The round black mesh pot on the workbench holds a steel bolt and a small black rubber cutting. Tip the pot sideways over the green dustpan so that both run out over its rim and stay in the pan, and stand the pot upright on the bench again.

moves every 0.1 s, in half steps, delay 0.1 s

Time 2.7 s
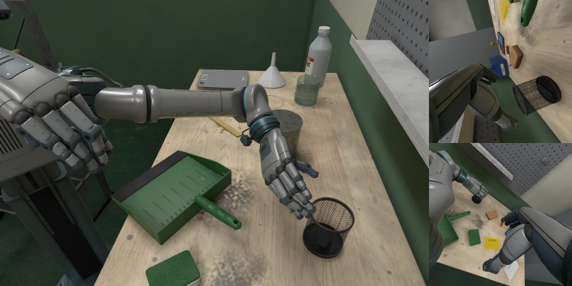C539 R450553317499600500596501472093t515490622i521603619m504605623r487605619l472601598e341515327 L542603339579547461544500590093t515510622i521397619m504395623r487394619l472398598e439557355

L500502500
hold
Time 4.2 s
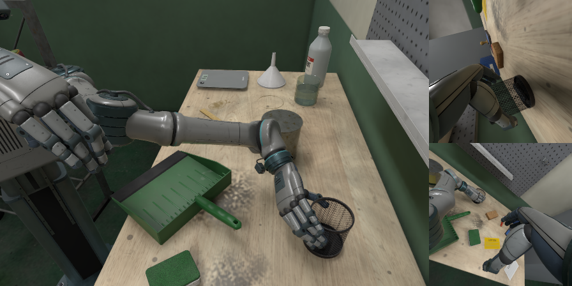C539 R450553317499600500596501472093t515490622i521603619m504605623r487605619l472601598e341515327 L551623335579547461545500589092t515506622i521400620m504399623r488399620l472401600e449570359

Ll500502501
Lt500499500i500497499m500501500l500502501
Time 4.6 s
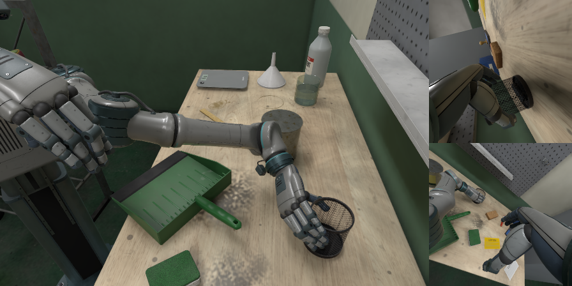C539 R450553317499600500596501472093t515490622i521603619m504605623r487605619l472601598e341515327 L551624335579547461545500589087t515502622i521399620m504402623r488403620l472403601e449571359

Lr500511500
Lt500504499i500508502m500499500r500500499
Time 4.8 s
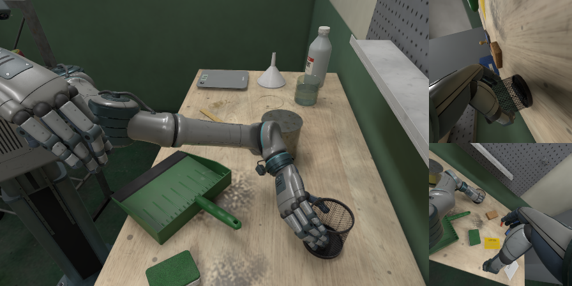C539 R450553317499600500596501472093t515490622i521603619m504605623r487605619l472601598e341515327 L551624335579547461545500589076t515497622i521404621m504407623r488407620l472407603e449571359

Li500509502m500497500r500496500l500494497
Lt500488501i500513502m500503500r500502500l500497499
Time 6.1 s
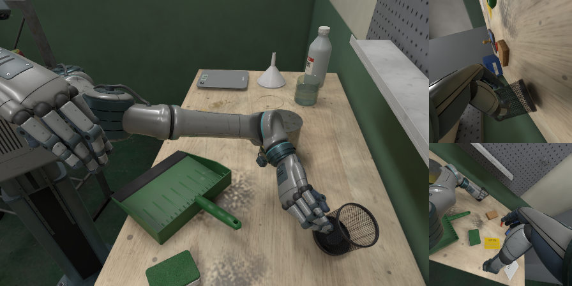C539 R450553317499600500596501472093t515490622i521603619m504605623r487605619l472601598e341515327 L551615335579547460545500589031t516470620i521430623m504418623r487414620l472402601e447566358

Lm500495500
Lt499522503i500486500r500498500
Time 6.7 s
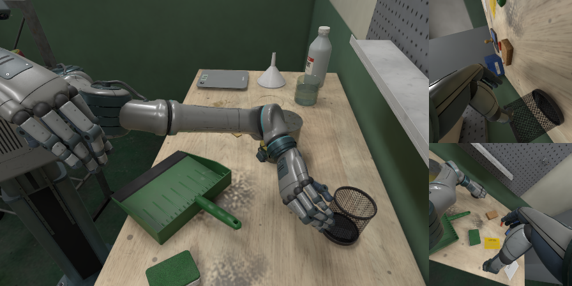C539 R450553317499600500596501472093t515490622i521603619m504605623r487605619l472601598e341515327 L551613335579547461545500589063t515493622i521415623m504414623r487414619l473413605e447565358

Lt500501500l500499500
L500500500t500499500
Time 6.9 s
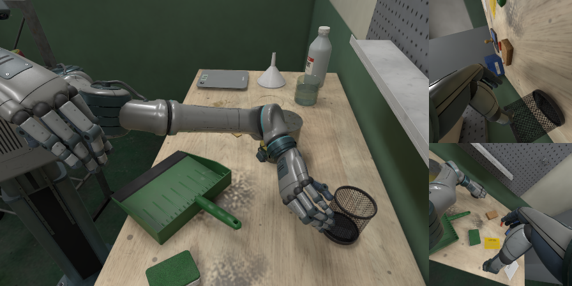C539 R450553317499600500596501472093t515490622i521603619m504605623r487605619l472601598e341515327 L551613335579547461545500589065t515495622i521415623m504414623r487414619l473415605e447565358

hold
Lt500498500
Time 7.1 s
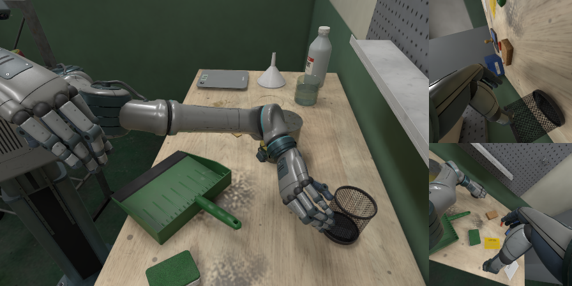C539 R450553317499600500596501472093t515490622i521603619m504605623r487605619l472601598e341515327 L551613335579547461545500589065t515494622i521415623m504414623r487414619l473414605e447565358

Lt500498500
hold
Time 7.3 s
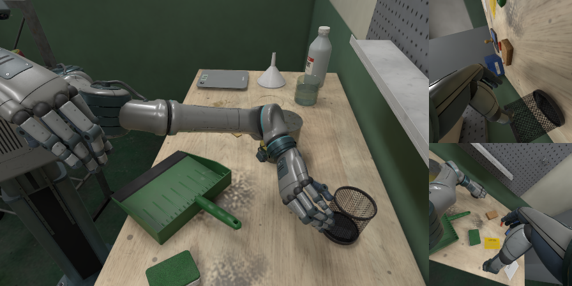C539 R450553317499600500596501472093t515490622i521603619m504605623r487605619l472601598e341515327 L551613335579547461545500589063t515493622i521415623m504414623r487414619l473413605e447565358

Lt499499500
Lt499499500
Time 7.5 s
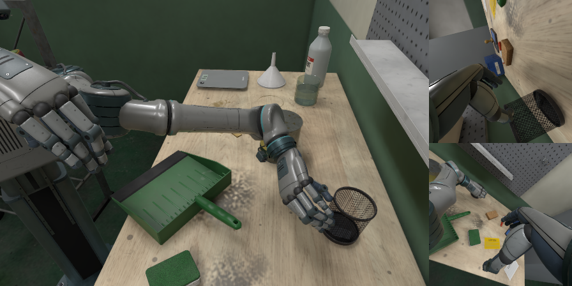C539 R450553317499600500596501472093t515490622i521603619m504605623r487605619l472601598e341515327 L551612335579547461545500589062t515491622i521415623m504414623r487414619l473413605e447565358

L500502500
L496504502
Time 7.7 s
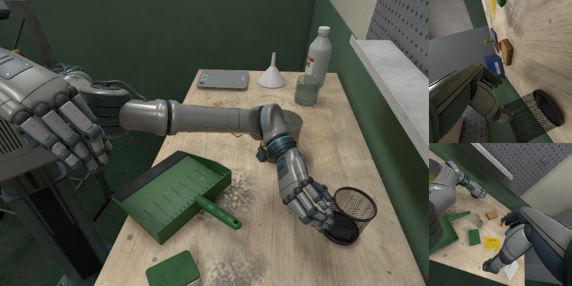C539 R450553317499600500596501472093t515490622i521603619m504605623r487605619l472601598e341515327 L551612335579547461545500589061t515491622i521415623m504414623r487414619l473413605e447565358

L490508503t499513500i500489498m500488500r500489500l499491496
L486512503500498500500t499525499i500482496m500480500r500484501l500488495
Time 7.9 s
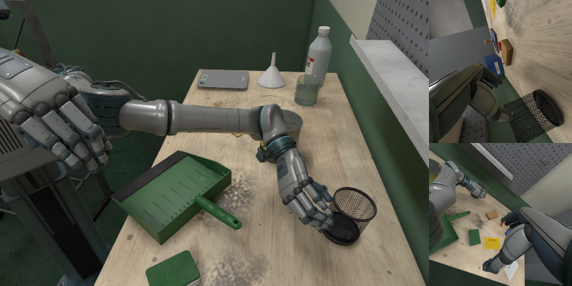C539 R450553317499600500596501472093t515490622i521603619m504605623r487605619l472601598e341515327 L551613335579547461545500589061t515490622i521415623m504414623r487414619l473413605e447565358

L484514507500492498500t499526498m500483500
L483516513498486496500t500519497l500492496
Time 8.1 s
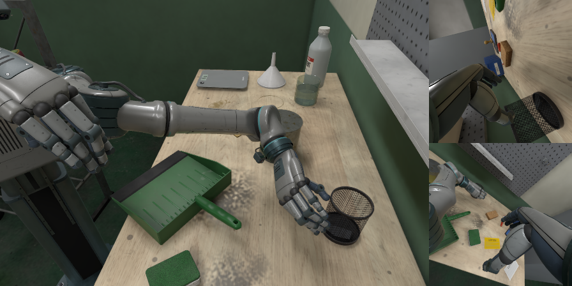C539 R450553317499600500596501472093t515490622i521603619m504605623r487605619l472601598e341515327 L549614336579547461544500590082t515502622i521405622m504404623r487404620l472406602e445565357

L489516519498482496500t501501500r500495499
L497516524498478496500t501494501
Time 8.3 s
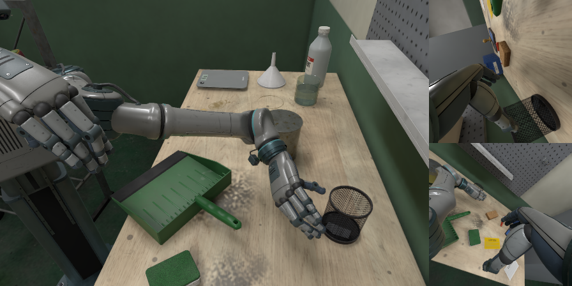C539 R450553317499600500596501472093t515490622i521603619m504605623r487605619l472601598e341515327 L548616337582545465540499592093t514517621i521398619m504396623r487398620l472401600e443565355

L507514524498480496500t501492502
L513512521498484498500
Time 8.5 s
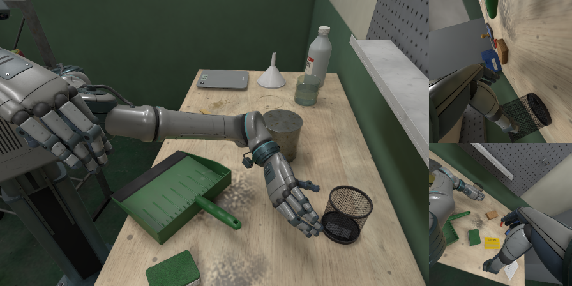C539 R450553317499600500596501472093t515490622i521603619m504605623r487605619l472601598e341515327 L547617340585544471532500595093t515514621i521397619m504395623r487395620l472398598e440564354

L513510513498488498500t500498500
hold
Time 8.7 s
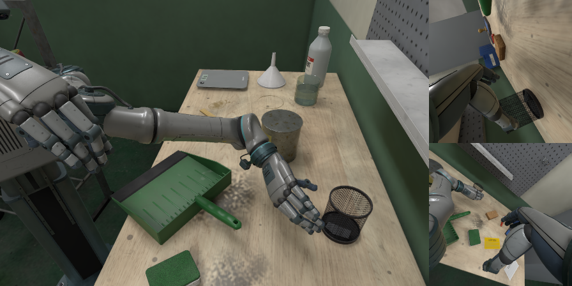C539 R450553317499600500596501472093t515490622i521603619m504605623r487605619l472601598e341515327 L549619342587543476526500596093t515511622i521397619m504395623r487394619l472398598e440565353

hold
L500498500
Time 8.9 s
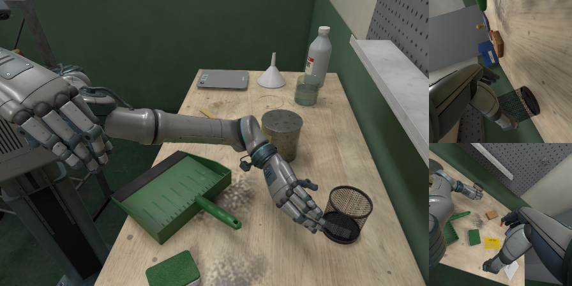C539 R450553317499600500596501472093t515490622i521603619m504605623r487605619l472601598e341515327 L550619343588542478524500597093t515510622i521397619m504395623r487394619l472398598e440565353

hold
L506502500
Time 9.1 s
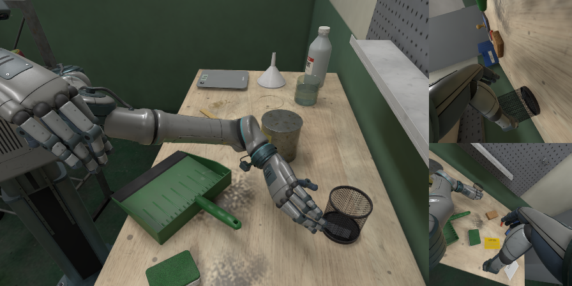C539 R450553317499600500596501472093t515490622i521603619m504605623r487605619l472601598e341515327 L550619343588542478524500597093t515510622i521397619m504395623r487394619l472398598e440565353

L518506501
L530508502
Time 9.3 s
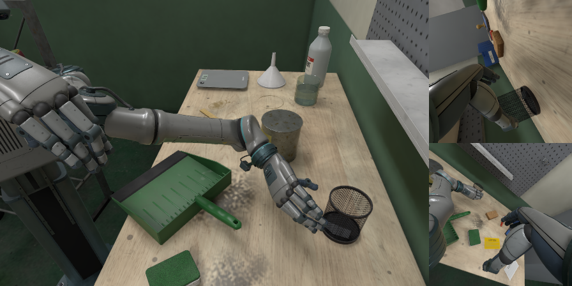C539 R450553317499600500596501472093t515490622i521603619m504605623r487605619l472601598e341515327 L550619343588542478524500597093t515510622i521397619m504395623r487394619l472398598e441565354

L540508500502500500500
L546506497
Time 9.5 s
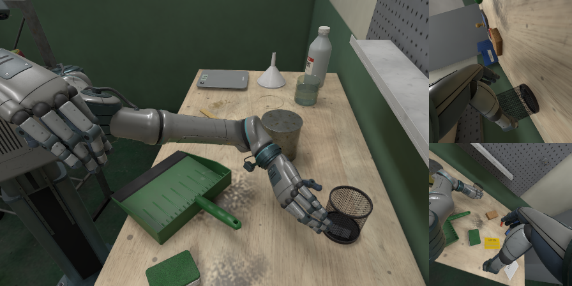C539 R450553317499600500596501472093t515490622i521603619m504605623r487605619l472601598e341515327 L553620343588542478524500597093t515510622i521397619m504395623r487394619l472398598e443566355

L546502493
L543502490
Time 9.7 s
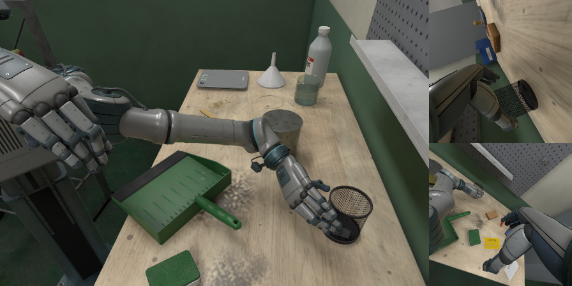C539 R450553317499600500596501472093t515490622i521603619m504605623r487605619l472601598e341515327 L558621343588542479524499597093t515510622i521397619m504395623r487394619l472398598e447568358

L537500490
L530500494t500494500i500504501m500505500r500505500l500503502
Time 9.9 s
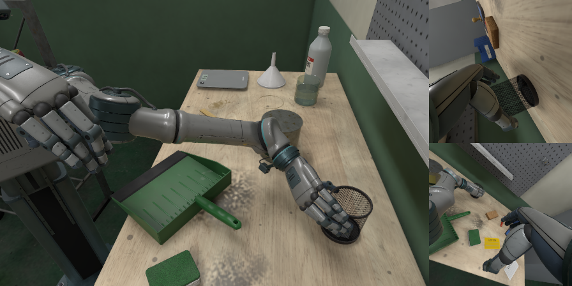C539 R450553317499600500596501472093t515490622i521603619m504605623r487605619l472601598e341515327 L563621342588543479524499597093t515510622i521397619m504395623r487394619l472398598e450569360

L522500495
L514500497m500505500r500504500l500503502
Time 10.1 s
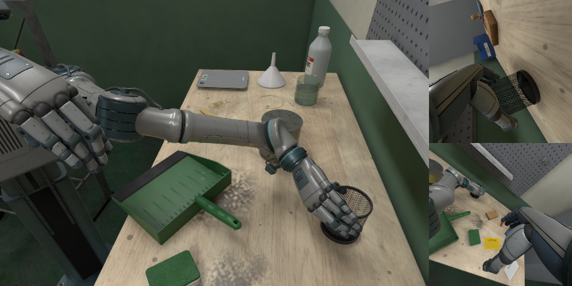C539 R450553317499600500596501472093t515490622i521603619m504605623r487605619l472601598e341515327 L566621341588543479524499597093t515509622i521398619m504396623r487395620l472399599e453571363

Lr500502500l500502501
hold
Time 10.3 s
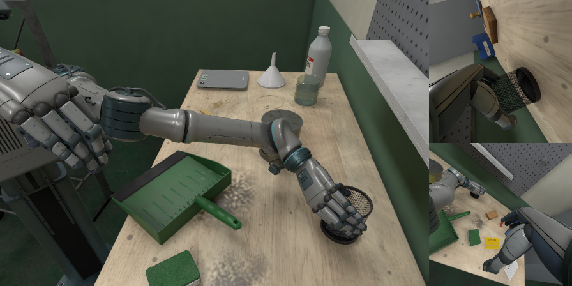C539 R450553317499600500596501472093t515490622i521603619m504605623r487605619l472601598e341515327 L568621341588543479524499597089t515504622i521401620m504400623r487399620l472401600e454571364

Lt500495500i500504501m500505500r500506500l500504502
Lt500492501i500512503m500501500r500513500l500509504
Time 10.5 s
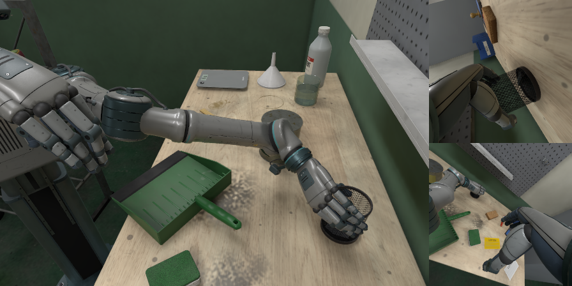C539 R450553317499600500596501472093t515490622i521603619m504605623r487605619l472601598e341515327 L568621341588542479524499597088t515504622i521401620m504401623r487400620l472402601e454571364

Li500515503m500502500
Lt500485500i500520501m500504500r500510500l500508503
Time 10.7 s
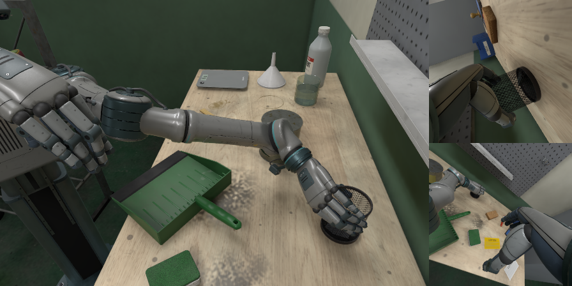C539 R450553317499600500596501472093t515490622i521603619m504605623r487605619l472601598e341515327 L568621340588542479524500597080t515500622i521407622m504403623r487408620l472408603e454571364

Lt501475499i500521500m500507500r500504500
Lt501472498i500518500
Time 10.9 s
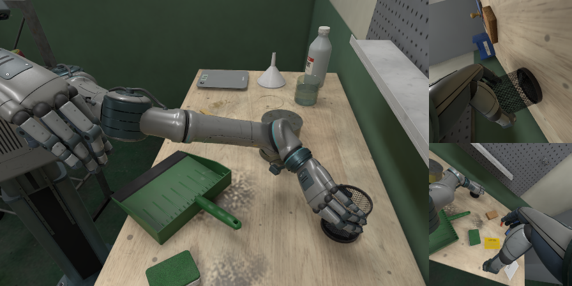C539 R450553317499600500596501472093t515490622i521603619m504605623r487605619l472601598e341515327 L568621340588542479524500597077t515501622i521411622m504405623r487413620l472412605e454571364

Lt501471498i500518500m500505500l500502501
Lr500502500
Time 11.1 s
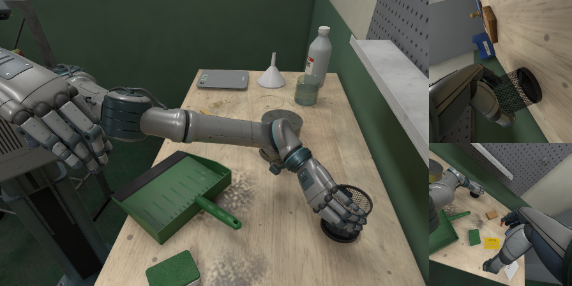C539 R450553317499600500596501472093t515490622i521603619m504605623r487605619l472601598e341515327 L568621341588542479524500597074t515499622i521411622m504409623r487413620l472414605e454571364

Lt501474498
Li499520500
hold
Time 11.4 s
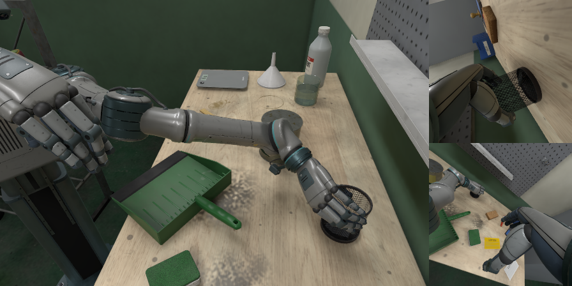C539 R450553317499600500596501472093t515490622i521603619m504605623r487605619l472601598e341515327 L568621341588542479524500597073t515498622i521410622m504411623r487412620l472415606e454571364

hold
L500494500
L500488500498498500500
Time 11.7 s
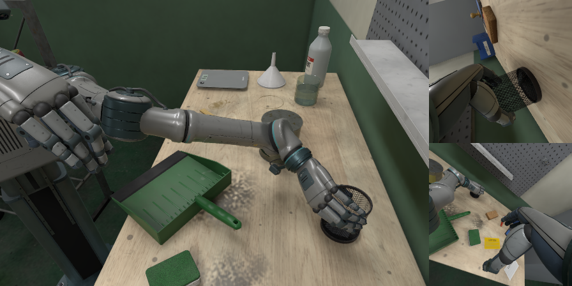C539 R450553317499600500596501472093t515490622i521603619m504605623r487605619l472601598e341515327 L568621341588542479524499597073t515498622i521410622m504411623r487412620l472415606e454571364

L500474500
L498462500
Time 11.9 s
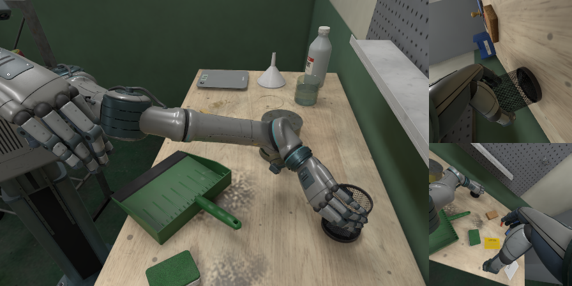C539 R451553317499600500596501472093t515490622i521603619m504605623r487605619l472601598e341515327 L568620341588542479523500597073t516498623i521410622m504411623r487412620l472415606e454571364

L498452500
L498452500
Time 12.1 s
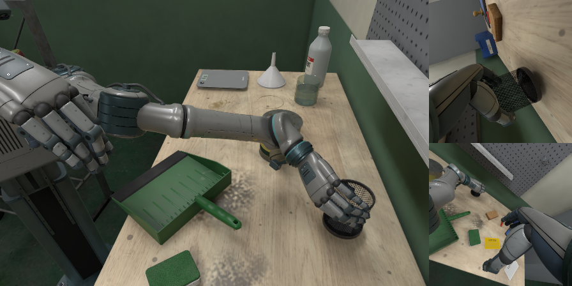C539 R451553317499600500596501472093t515490622i521603619m504605623r487605619l472601598e341515327 L568615341588542479523500597073t516498623i521410622m504411623r487412620l472415606e453569363

L500470500t501476498
L500488500
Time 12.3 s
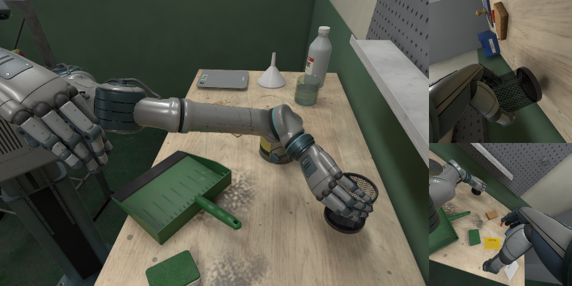C539 R450553317499600500596501472093t515490622i521603619m504605623r487605619l472601598e341515327 L568610341588542479523500597073t516498623i521410622m504411623r487412620l472415606e452566363

hold
hold
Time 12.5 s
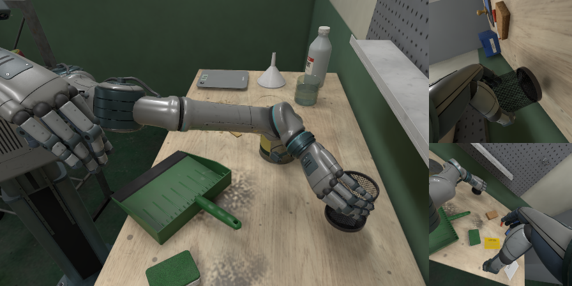C539 R450553317499600500596501472093t515490622i521603619m504605623r487605619l472601598e341515327 L568610341588542479523500597073t516498623i521410622m504411623r487412620l472415606e452566363

L484480505500508500500
L463464512500518500500
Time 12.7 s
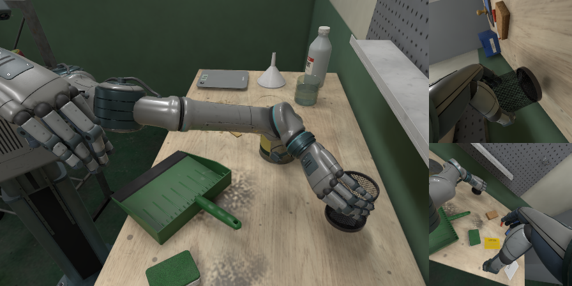C539 R451553317499600500596501472093t515490622i521603619m504605623r487605619l472601598e341515327 L568610341588542478524500597073t516498623i521410622m504411623r487413620l472415606e452566363

L439460519500518500500
L418470525500516502500
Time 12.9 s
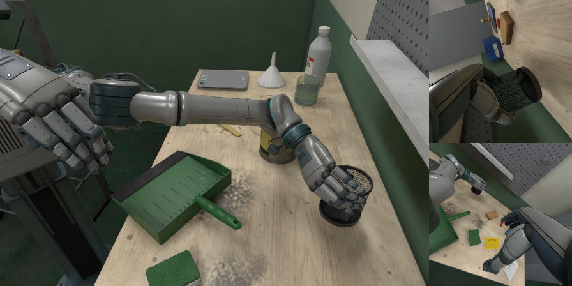C539 R451553317499600500596501472093t515490622i521603619m504605623r487605619l472601598e341515327 L563605342586542472531500595073t516498623i521410622m504411623r487413620l472415606e451563363

L400478526500516504500e448472467
L396484526500514506500
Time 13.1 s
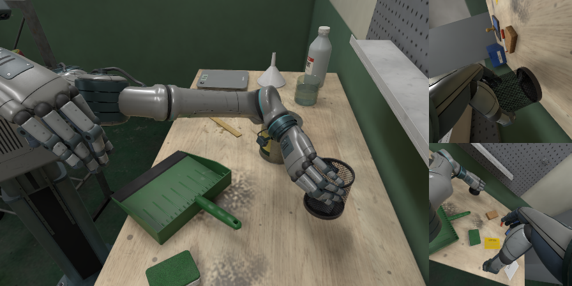C539 R450553317499600500596501472093t515490622i521603619m504605623r487605619l472601598e341515327 L553603345584543467536501593073t516498623i521410622m504411623r487413620l472415606e447560360

L394488526499514510500t500477498i499519500m500499500r501503500
L394490528497514512500
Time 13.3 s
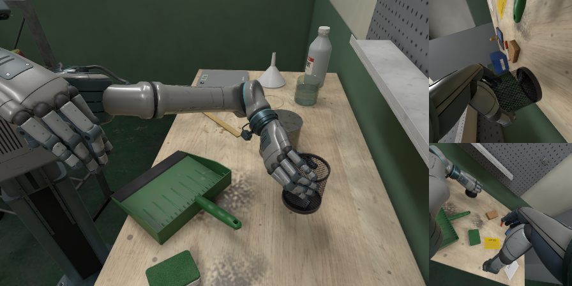C539 R450553317499600500596501472093t515490622i521603619m504605623r487605619l472601598e341515327 L542601347582544463540502592073t516498623i521410622m504411623r487413620l472415606e441557356

L392492528497512518500
L392492526497512522500
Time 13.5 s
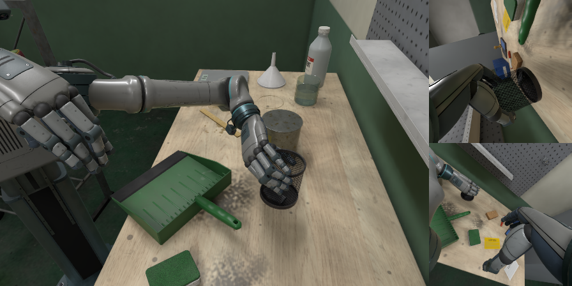C539 R451553317499600500596501472093t515490622i521603619m504605623r487605619l472601598e341515327 L530601350578547459544504590073t516498623i521410622m504411623r488413619l472415606e436553355

L392492524499512526500t500476498i499520500
L394492526498510528500e461438518
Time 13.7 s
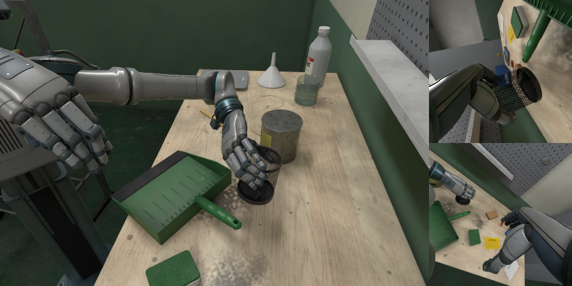C539 R450553317499600500596501472093t515490622i521603619m504605623r487605619l472601598e341515327 L519600353572553456547509588073t516498623i521410622m504411623r488413619l472415606e431549354

L394492526498510532500t500475498m500501500r500503500e462414542
L394492526498510534500e462402564
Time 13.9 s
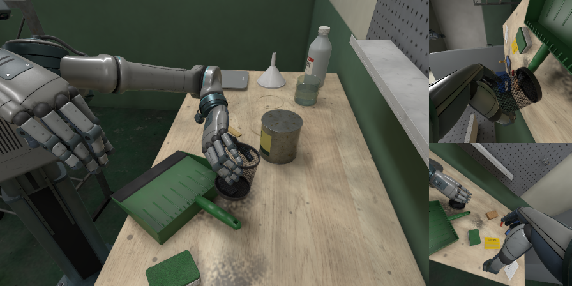C539 R450553317499600500596501472093t515490622i521603619m504605623r487605619l472601598e341515327 L507599355565559453549514586073t516498623i521410622m504411623r488413619l472415606e426543355

L394494528498510534500e462404576
L394496526500510536500e462422570
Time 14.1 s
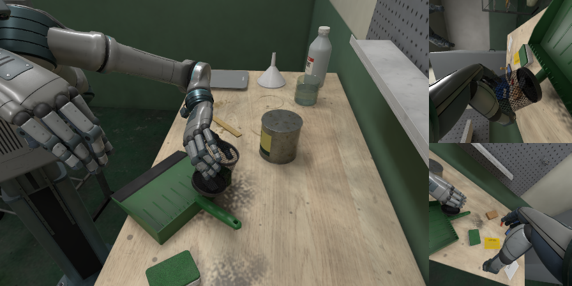C539 R450553317499600500596501472093t515490622i521603619m504605623r487605619l472601598e341515327 L496599358556566451549521584073t516498623i521410622m504411623r488413619l472415606e422532362

L394500524502508538500t500476498r500503500
L396504524502508538500t500477498m500499500
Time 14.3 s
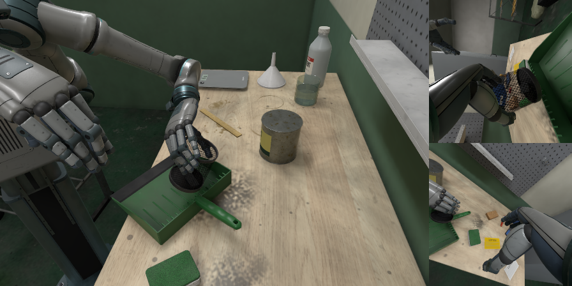C539 R450553318499600500596501472093t515490622i521603619m504605623r487605619l472601598e341515327 L484599361546573449549528583072t516498623i521410622m504411623r488414619l472415606e418524369

L405510523500506540500t500478499i499519501
L415514521500506542500t500479499
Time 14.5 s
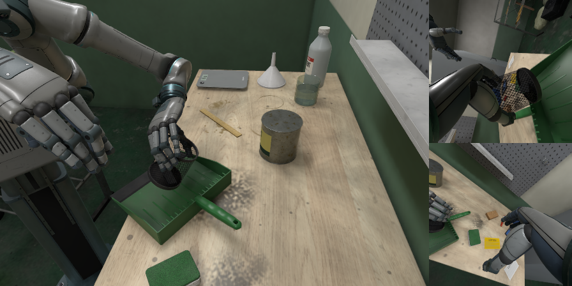C539 R450553317499600500596501472093t515490622i521603619m504605623r487605619l472601598e341515327 L473600363535578448547534582073t516498623i521410622m504411623r488414619l472415606e414520373

L431518518502506542500
L445520515502504542500t501475498i499520500
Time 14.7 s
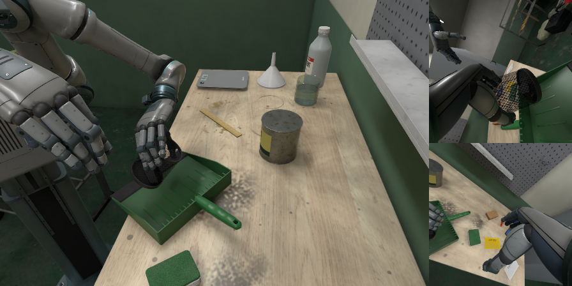C539 R450553317499600500596501472093t515490622i521603619m504605623r487605619l472601598e341515327 L464602365522582448542540581073t515499623i521410622m504411623r488414619l472415606e412518376

L461524510502502542500t501474498m500501500r500503500
L476526507502502540500t501475498
